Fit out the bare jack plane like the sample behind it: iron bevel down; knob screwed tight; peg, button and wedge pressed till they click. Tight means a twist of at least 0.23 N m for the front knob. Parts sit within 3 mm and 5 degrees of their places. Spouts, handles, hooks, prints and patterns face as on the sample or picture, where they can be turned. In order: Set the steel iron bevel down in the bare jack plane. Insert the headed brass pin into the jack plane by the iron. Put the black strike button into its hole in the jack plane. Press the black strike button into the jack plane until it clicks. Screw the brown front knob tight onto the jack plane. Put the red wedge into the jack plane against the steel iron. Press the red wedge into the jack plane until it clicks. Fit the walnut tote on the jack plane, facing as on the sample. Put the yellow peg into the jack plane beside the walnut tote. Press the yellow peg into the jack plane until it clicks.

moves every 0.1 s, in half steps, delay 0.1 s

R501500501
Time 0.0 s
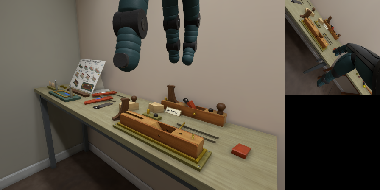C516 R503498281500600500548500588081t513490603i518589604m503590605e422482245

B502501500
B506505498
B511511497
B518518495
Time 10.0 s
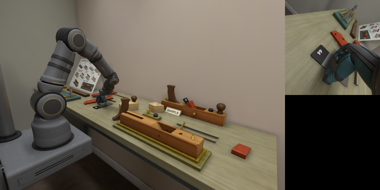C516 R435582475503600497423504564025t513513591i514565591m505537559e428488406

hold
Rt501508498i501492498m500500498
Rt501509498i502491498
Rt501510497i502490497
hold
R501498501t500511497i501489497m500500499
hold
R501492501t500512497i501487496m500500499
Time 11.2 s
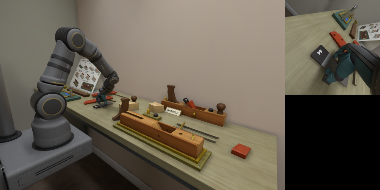C516 R435580475503600497424504564024t513514591i513564592m505537556e427487405

R531410466495522510500t501516495i503484494m500501499
R543394452492532515500
R551384444490536518500
R556380439488538519500t501517494i502483493m500500499
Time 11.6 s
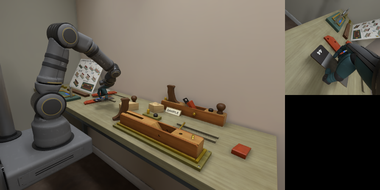C516 R439568471498600495430502571025t514514591i514564592m505538554e423484399

R559378437488540519500
R561382434489542521500
R563390430489544524500
R567404426489544524500
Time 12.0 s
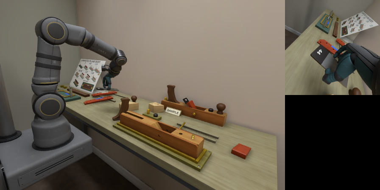C516 R447549461486599491447500585025t514514592i513564592m505538554e417482392

R569418421492544524500
R572434419495544524500
R573450415496544525500
R576468412499544525500
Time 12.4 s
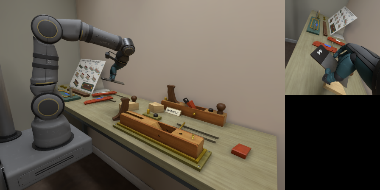C516 R458534449471595492470499595025t514514592i513564592m505538554e416482388

R579484409499544525500
R581500408502544526500
R581512405503544524500
R581520405505544526500
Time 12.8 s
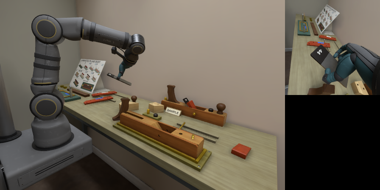C516 R469530435456590501494497600025t514514592i513564592m505538554e420482388

R579524403505544526500
R579524403505544526500
R579524403503544524500
R579524403503542524500
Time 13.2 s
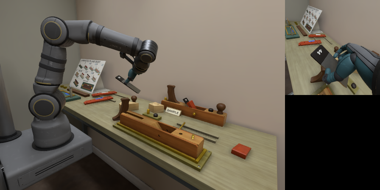C516 R482534420446583515520495598025t514514592i513564592m505538554e428484387

R579524403505542523500e570530475
R579526403506544524500
R578526402506544524500
R572532410505542523500
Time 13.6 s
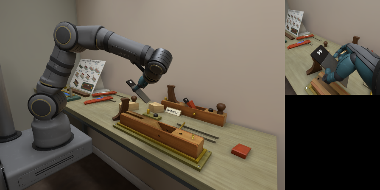C516 R495537405440574531543497590025t514514592i513564592m505538554e440488384

R563540421506536519500
R547548442507528513500
R528550465504518507500t499517493m500500499
R512542483
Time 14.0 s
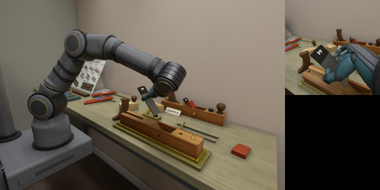C516 R506543392441566547561500579025t514514592i513564592m505538554e450495379

hold
hold
R500502500500500500500
hold
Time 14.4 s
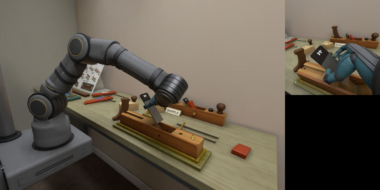C516 R507548390442564549565500576024t512514592i513565592m505538553e452497378

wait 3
R500498503
R498498504
hold
hold
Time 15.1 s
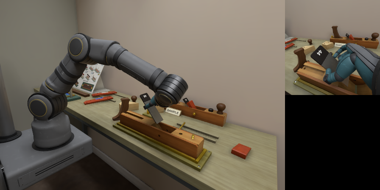C516 R507549390441564549565500576024t512514592i513565592m505538553e452497378

hold
hold
R501502499501498507500
R504508496504498513500
R506514495504496516500
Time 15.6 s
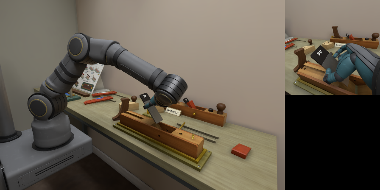C516 R507549390441564549564500577024t512514592i513565592m505538553e452497378

R506518495504498513500
R506520495503498509500
R507524493
R513530491
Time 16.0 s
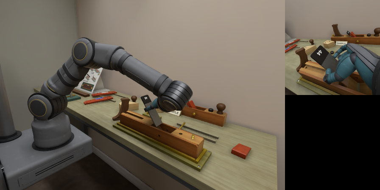C516 R508551389436558550563504578024t512514592i513565592m505538553e456501376

R517538486499500499500
R520544484
R522546482497500497500t502517493i503482493
R519542485
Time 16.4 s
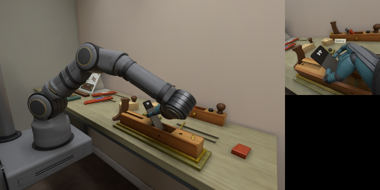C516 R510557387435558550563504578024t512514592i513565592m505538553e459505375

R516534488
R512526489497500497500
R509520492
R503514497495500494500
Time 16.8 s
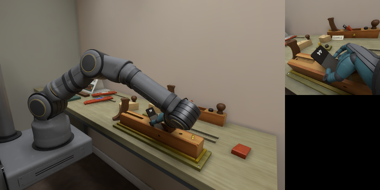C516 R513563385436559549563504578024t513515592i513565592m505538553e463509373

R499508501493500493500
hold
hold
R499500501499500499500
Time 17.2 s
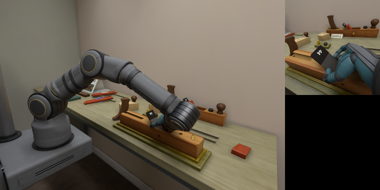C516 R513565384438562547563504578024t513515592i513565592m505538553e462509374

hold
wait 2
Rt501509497i502490497
R501498501t499500500i500499500
Rt500499500i500501500
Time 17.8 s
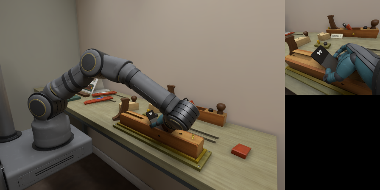C516 R513565384438563547563504578024t513515592i513565592m505538553e462509374

R500498503t500498500i499502500
Rt500495500i499505500m500499502
R500498500m500500505
R501494499i500503499m500500505
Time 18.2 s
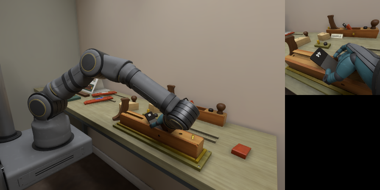C516 R513565385438563547563504578028t512512592i513568592m505537554e462508374

R504490496m500500504
R510476493m500499503
R516460488m500499503
R522446482t501500499m500500503
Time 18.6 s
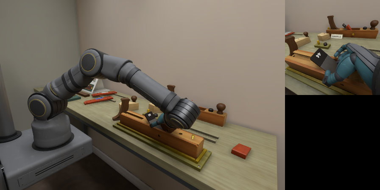C516 R514563384438563547563504578031t512510591i513570591m505537559e462509373

R525442480i500499500m500500503
R522450482
R516462488
R509478495
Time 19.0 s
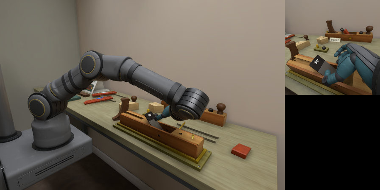C516 R517555381438563547563504578030t513510591i513569591m505536562e463510371

hold
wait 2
R500500500
Rt500498503i499503504
Rt502493509i499509510
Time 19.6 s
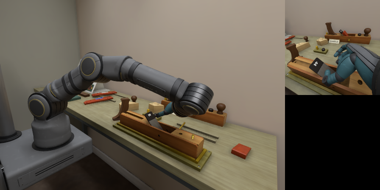C516 R518552380438563547563504578030t513510591i513569591m505536562e463511370

Rt500487512i499516512
Rt498483510i501514509
Rt500487505i502510503
Rt500492500i501504500
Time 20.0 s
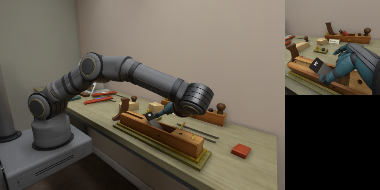C516 R518553380438563547563504578054t513494604i512587604m505536562e463511370

Rt500497499
hold
Rt499506501i500497501
R501498501496506501500t500512501i500492501
